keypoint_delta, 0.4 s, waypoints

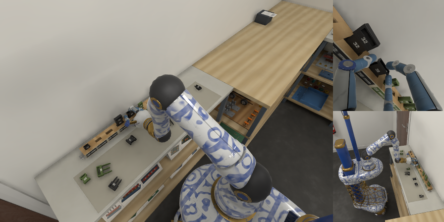R -200 713 599, -67 22 71, 52 -54 66, 38, tips 0 -39 146, 2 1 143, -34 20 147. Base. Camera 793, -2 77 64, 100 2 0

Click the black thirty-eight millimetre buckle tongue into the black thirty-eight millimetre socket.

R545448499549589475538607482t500500500i500501500m500500500
